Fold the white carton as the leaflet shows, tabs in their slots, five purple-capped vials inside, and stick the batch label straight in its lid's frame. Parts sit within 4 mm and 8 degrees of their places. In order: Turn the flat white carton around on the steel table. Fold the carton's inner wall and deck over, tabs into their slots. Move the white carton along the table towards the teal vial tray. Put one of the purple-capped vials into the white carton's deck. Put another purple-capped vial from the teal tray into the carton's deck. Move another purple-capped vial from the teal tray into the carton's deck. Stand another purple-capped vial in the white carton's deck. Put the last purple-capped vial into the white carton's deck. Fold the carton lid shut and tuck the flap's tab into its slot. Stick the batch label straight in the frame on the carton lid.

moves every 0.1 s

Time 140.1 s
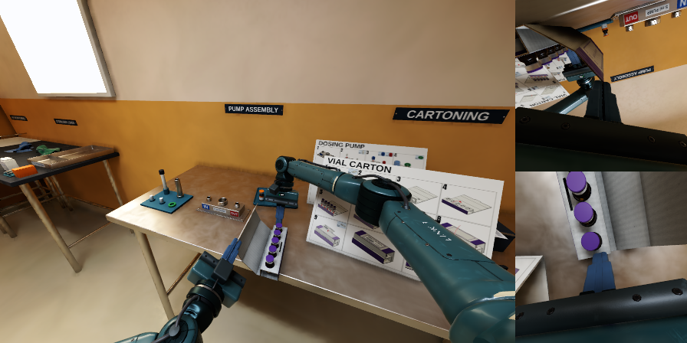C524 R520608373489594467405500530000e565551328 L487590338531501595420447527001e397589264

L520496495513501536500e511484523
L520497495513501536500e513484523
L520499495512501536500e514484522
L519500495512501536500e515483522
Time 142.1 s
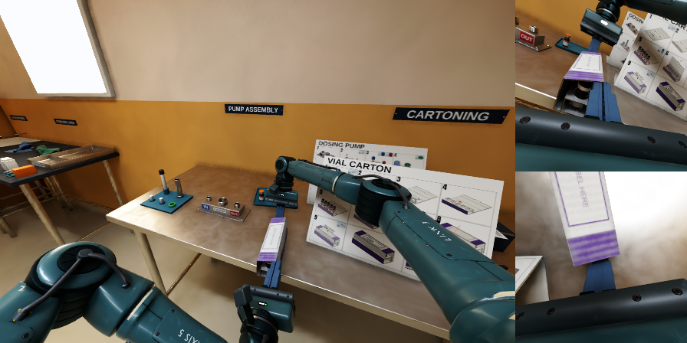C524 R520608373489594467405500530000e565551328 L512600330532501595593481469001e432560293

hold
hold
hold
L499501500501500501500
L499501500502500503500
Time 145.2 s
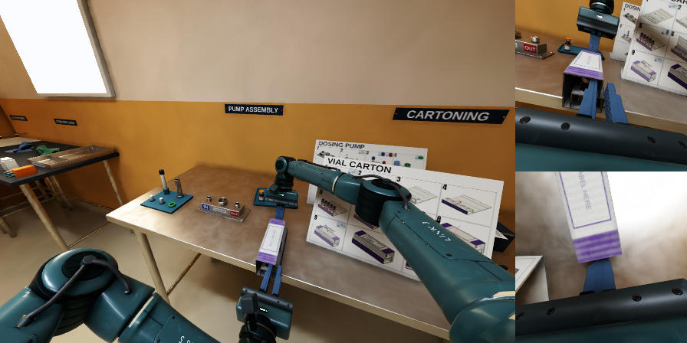C524 R520609373489594467405500530000e565552328 L511604330532500595595500468013e432563293

L498500495
R501507501 L495498492
R501503501 L491495490
R502494504 L483489490
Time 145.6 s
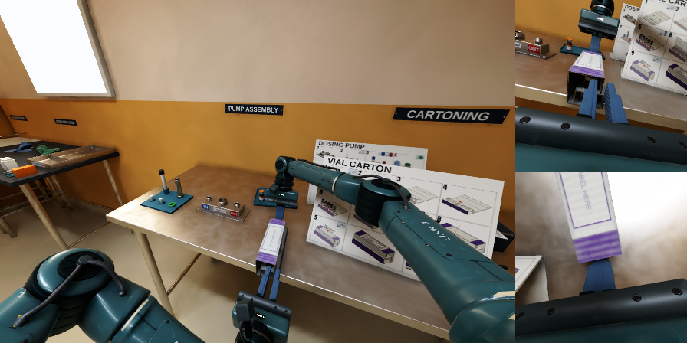C524 R520608373490594467405500530000e565551328 L509603326532500595595500468013e430563292

R503483506 L476484490
R503471507 L470481490e466488494
R505466504 L470481492e463490491
R507467494 L475484495e471491491
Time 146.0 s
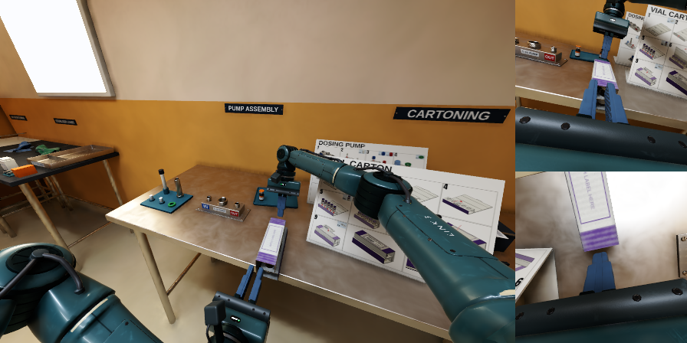C524 R522598375490594467405500530000e564546328 L497595322532501595595500468013e417557290

R510471481 L484489496
R512476470e540489489 L492495498
R512481466e539491488
R509487471e531495488 L500501500
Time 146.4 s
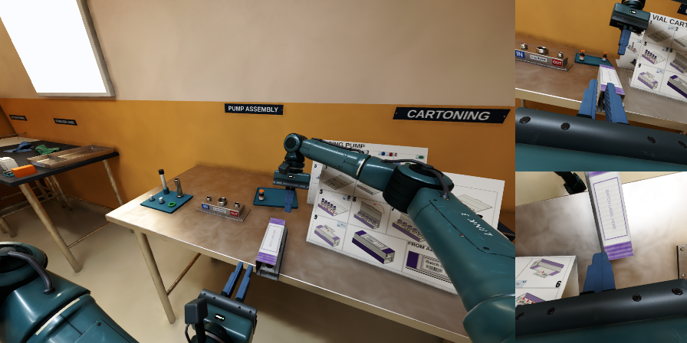C524 R526587364490594468405500530000e579542324 L493592321532501595595500468013e412555288

R506491480
R503496491
hold
hold
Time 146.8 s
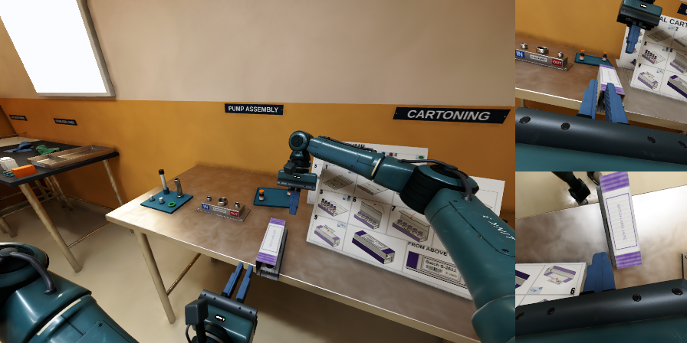C524 R528585359490594467405500530000e584541322 L493592321532500595595500468013e413555288

hold
R500501499
B500500497
B500501488
B501503475
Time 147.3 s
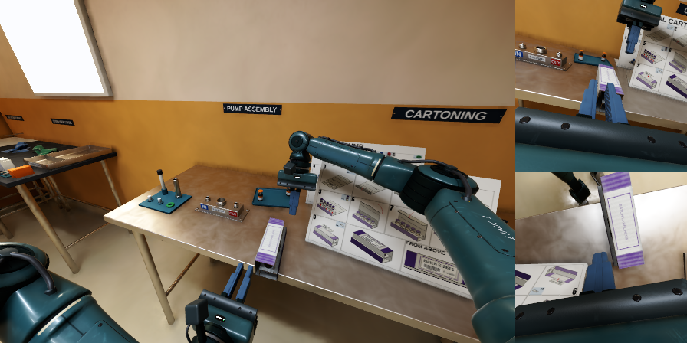C524 R528585359490594467405500530000e584541322 L493592321531500595595500469013e413555288

B501504461
B501505449
B501506440
R500500500 B502507433
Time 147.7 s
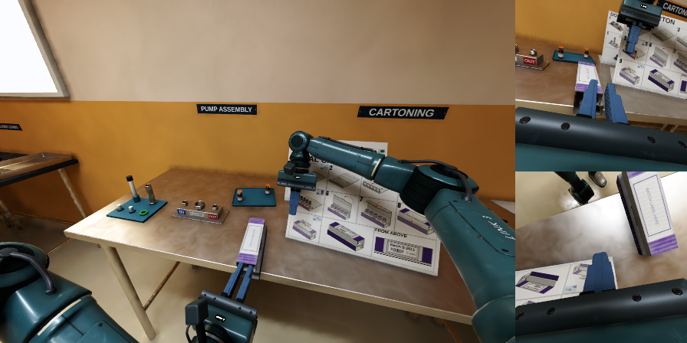C524 R528585359490594467405500530000e583541322 L493592321531500595595500469013e412556288

B502508428
B502508426
B502507426
B502507428
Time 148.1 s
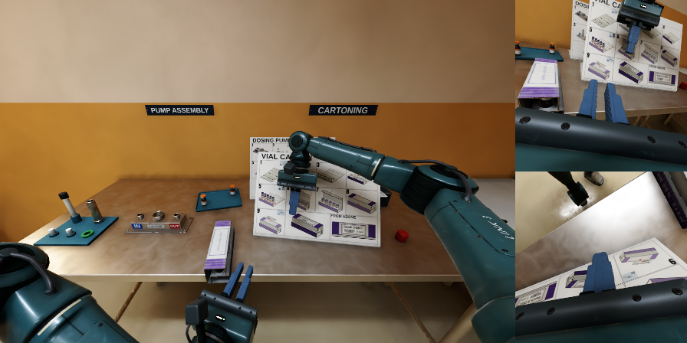C524 R528585359490594467405500530000e584541322 L493592321531500595595500469013e413556288

B502507433
B501506441
B501505450
B501504460
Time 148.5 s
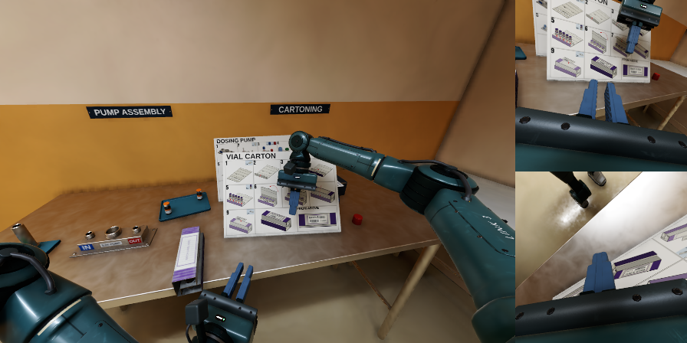C524 R528585359490594467405500530000e583541322 L493592321531500595595500469013e413556288

B501503473
B500501488
hold
hold
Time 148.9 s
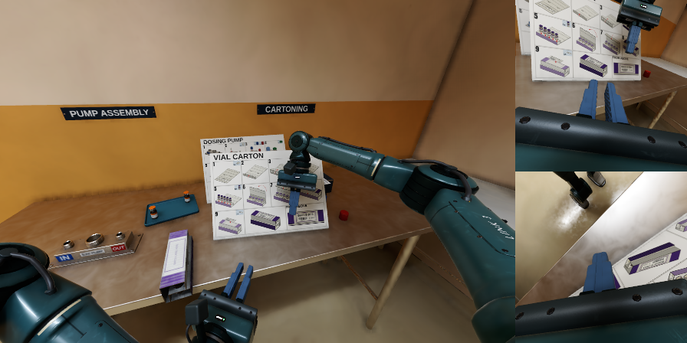C524 R528585359490594467405500530000e583541322 L493592321531500595595500469013e413556288

hold
hold
R508500502502495503530 L492499504496496497487
R518500506505489506500 L483498510492491492500
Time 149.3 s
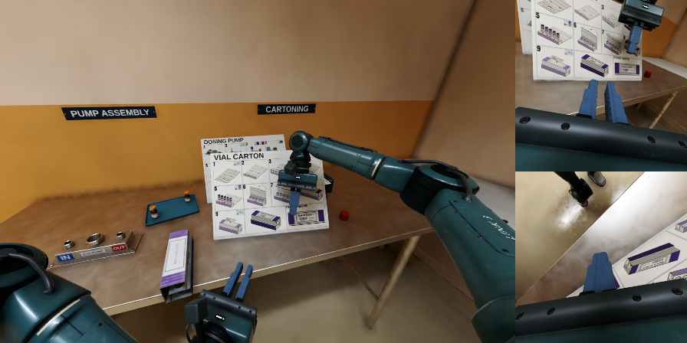C524 R529585359489594468404498527000e585541322 L491592322529502596596498471011e412556288

R532500511509480509500 L472497517486484487500
R544500517513472512500 L462496523480478482500
R551500523517466514500 L457495524476475477500e475499486
R552501528520463513500 L458496523474474475500
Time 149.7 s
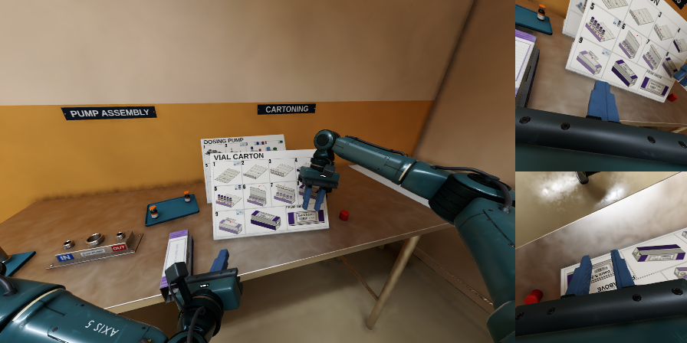C524 R546585366482596480403480487030e596543315 L476590331503525597595469505000e402557283

R549502532522463510500 L462497520473474475500
R546503537525463508500e516502486 L465499517473474474500
R542502541528464504500e513501488 L469498515473473474500
R537503543531466500500e510503492 L474498512473473475500
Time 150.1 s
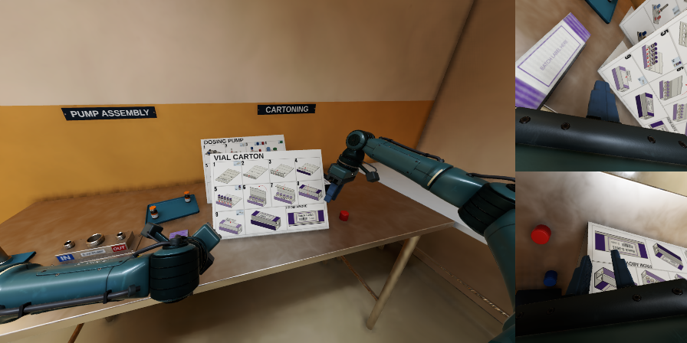C524 R566586382475597504428484432030e604545309 L461590339485564576566449556000e397557279

R531503544533468497500e510505492 L478499509474473475500
R527502545535470494500 L479498508474472475500
R522500543537474490500 L481497507474471477500
R517498541538478488500 L482496507475471478500
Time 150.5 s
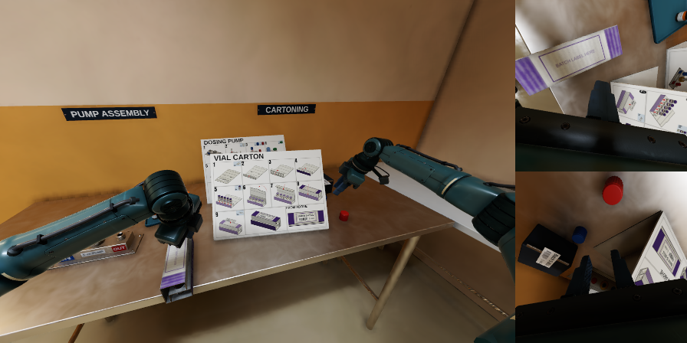C524 R579587400473588540466530411030e608548305 L452589343490592538516464592000e398557280

R513497537540482486500 L484495506477472480500
R511496534542485485500 L484495506479473482500e506490506
R508494528540489485500 L489496505484479487500e503486504
R506493522537492487500 L492497504490486492500
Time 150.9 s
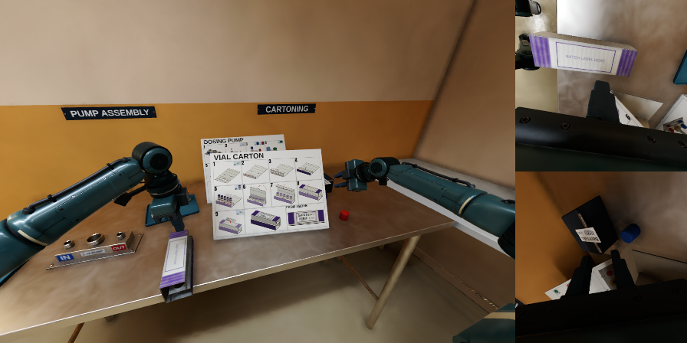C524 R585585415477558578496580440030e613552299 L445586345506600507474495596000e401553283

R502495514529495490500e505504493 L496498502495493496500
R501497508518497494500
R499497504509498498500
R500500501
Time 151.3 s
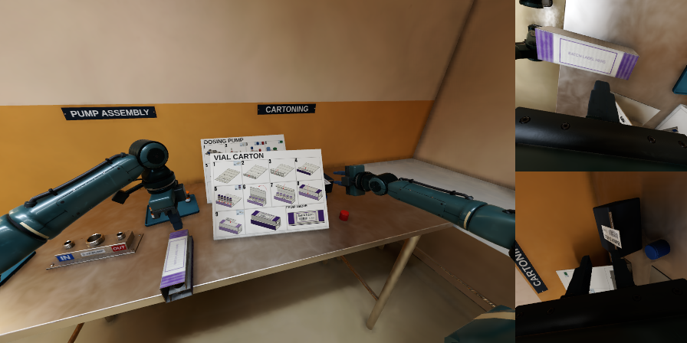C524 R586584419476535591509594466030e614554297 L444586346510599503467500595000e402553283

hold
hold
R500506502
R500513505
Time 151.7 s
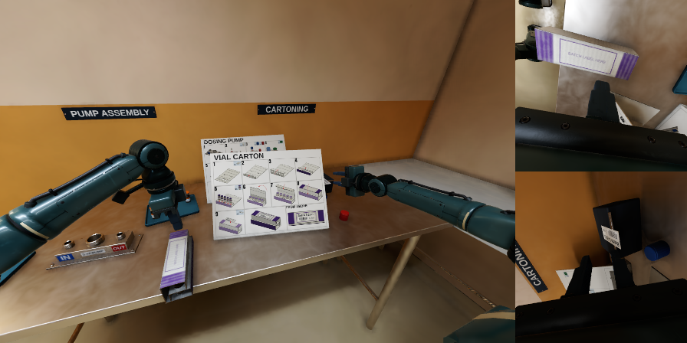C524 R586585420476535591509594467030e614554297 L444586346510599503468500595000e402553283

R499520509500501500500
R498522513
R496519516
R497514517
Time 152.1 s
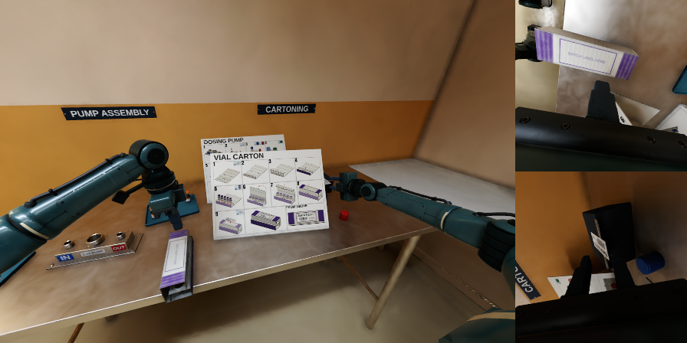C524 R584593426477534591508594467030e609558302 L444586346509600503468500595000e402553283

R497507516
R497504514
R498502510
R499502506
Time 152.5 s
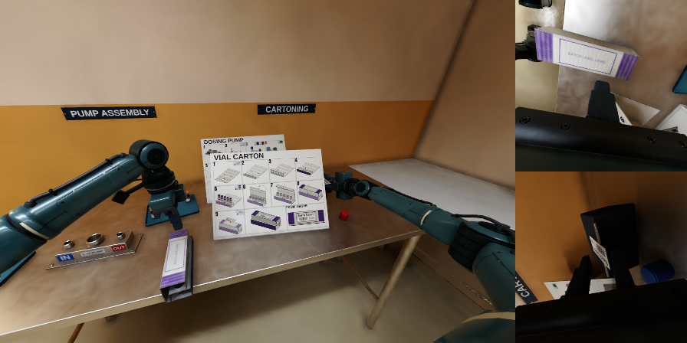C524 R583595431477534591508594467030e603563307 L444586346509600503468500595000e402553283

hold
hold
R500500500500500500470
hold
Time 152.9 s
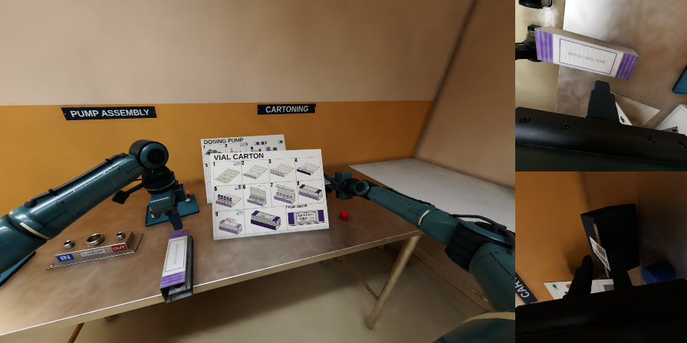C524 R583595431477534591508594467021e603564307 L444586346509600503468500595000e402553283

hold
hold
hold
hold
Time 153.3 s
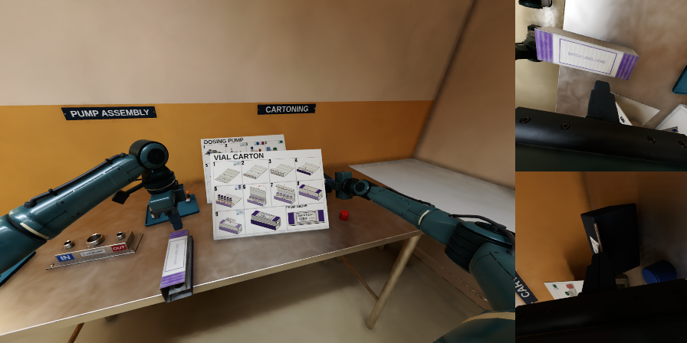C524 R583595431477534591508594467000e602564308 L444586346509599503468500595000e402553283

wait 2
R500499500
R500497499
R501493498
R501487496e507488498
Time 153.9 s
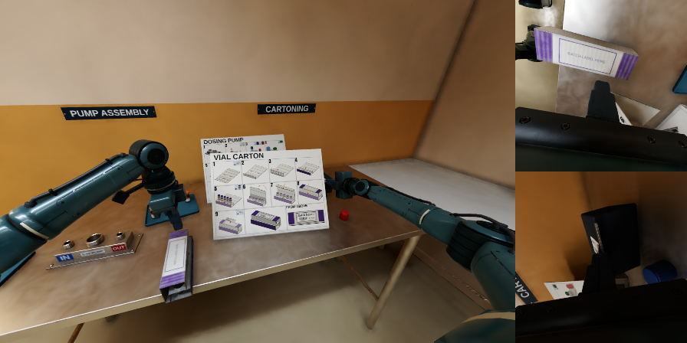C524 R583594431477534591508594467000e603563307 L444586346509600503468500595000e402553283

R501484494e509484496
R501483494
R502482494
R502482494
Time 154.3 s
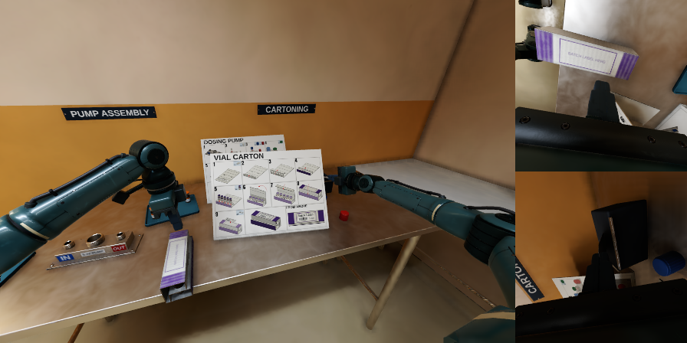C524 R584587428477534591508594467000e607557305 L444586346509599503468500595000e402553283

R501485495
R500490496
R500495498
hold
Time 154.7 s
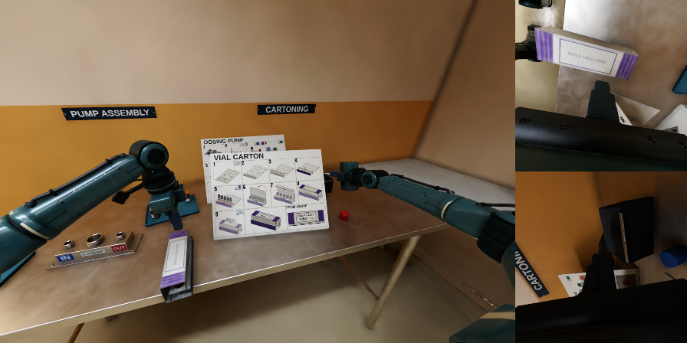C524 R584583427477534591508594467000e609554303 L444586346509599503468500595000e402553283

hold
hold
R501501493
R503501484
